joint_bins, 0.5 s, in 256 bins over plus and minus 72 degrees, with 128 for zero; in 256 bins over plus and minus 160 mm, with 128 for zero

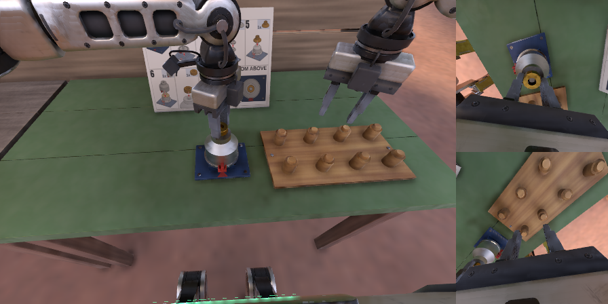R joints 110 58 -100 111 -78 93 -98, 405 -249 177, 0 0 -100, -50 -87 0, 45. L joints 99 15 -95 93 -81 87 141, 418 1 136, 0 0 -100, 89 -46 0, 34. Torso joints 377. Base. Head -3 52. Camera 115 -3 423, 62 -3 -78, -4 -100 0

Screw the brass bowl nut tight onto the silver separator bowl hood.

128 128 128 128 128 128 128 105 125 128 131 128 125 131 58 58 128 128 128 128 128 128
